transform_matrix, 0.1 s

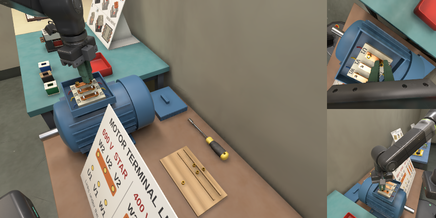R 478 262 256, 0 0 -100, 91 41 0, 9. Base. Camera 270 -278 629, 52 49 -70, 69 -72 1
matrix: -0.408 0.913 0.001 0.478 0.913 0.408 -0.001 0.262 -0.002 0.001 -1.000 0.256; gripper: 0.009
base: 0.000 0.000 0.000

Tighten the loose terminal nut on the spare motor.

matrix: 0.095 0.996 0.000 0.478 0.996 -0.095 -0.003 0.262 -0.003 0.000 -1.000 0.256; gripper: 0.000
